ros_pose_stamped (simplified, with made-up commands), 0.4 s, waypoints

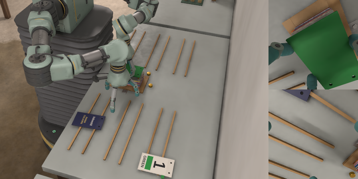R 411 -341 105, 0 1 -100, -2 100 1, 137, tips 0 -77 146, 65 38 147, -66 38 147. L 371 -154 83, 4 -2 -100, -2 100 -2, 81, tips 0 65 146, 34 -22 146, -33 -22 146. Base. Camera 717 -1149 968, -21 69 -69, 95 30 2
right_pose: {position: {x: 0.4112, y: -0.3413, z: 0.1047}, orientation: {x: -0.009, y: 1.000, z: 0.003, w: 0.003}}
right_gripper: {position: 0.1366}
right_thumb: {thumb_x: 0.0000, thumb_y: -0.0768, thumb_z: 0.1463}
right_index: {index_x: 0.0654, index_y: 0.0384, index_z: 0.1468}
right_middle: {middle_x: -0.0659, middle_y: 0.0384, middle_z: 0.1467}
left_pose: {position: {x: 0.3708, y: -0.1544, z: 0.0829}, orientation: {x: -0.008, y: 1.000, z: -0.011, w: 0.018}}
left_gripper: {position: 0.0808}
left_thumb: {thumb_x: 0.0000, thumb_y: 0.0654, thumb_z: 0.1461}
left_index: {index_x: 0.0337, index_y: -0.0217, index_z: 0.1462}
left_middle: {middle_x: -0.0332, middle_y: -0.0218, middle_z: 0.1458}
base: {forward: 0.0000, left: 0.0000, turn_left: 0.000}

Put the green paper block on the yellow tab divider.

right_pose: {position: {x: 0.4113, y: -0.3415, z: 0.1045}, orientation: {x: -0.009, y: 1.000, z: 0.003, w: 0.002}}
right_gripper: {position: 0.1371}
right_thumb: {thumb_x: 0.0000, thumb_y: -0.0776, thumb_z: 0.1462}
right_index: {index_x: 0.0658, index_y: 0.0385, index_z: 0.1467}
right_middle: {middle_x: -0.0658, middle_y: 0.0386, middle_z: 0.1466}
left_pose: {position: {x: 0.3712, y: -0.1538, z: 0.0720}, orientation: {x: -0.008, y: 1.000, z: -0.011, w: 0.018}}
left_gripper: {position: 0.0654}
left_thumb: {thumb_x: 0.0000, thumb_y: 0.0550, thumb_z: 0.1470}
left_index: {index_x: 0.0331, index_y: -0.0152, index_z: 0.1457}
left_middle: {middle_x: -0.0320, middle_y: -0.0141, middle_z: 0.1450}
base: {forward: 0.0000, left: 0.0001, turn_left: 0.000}
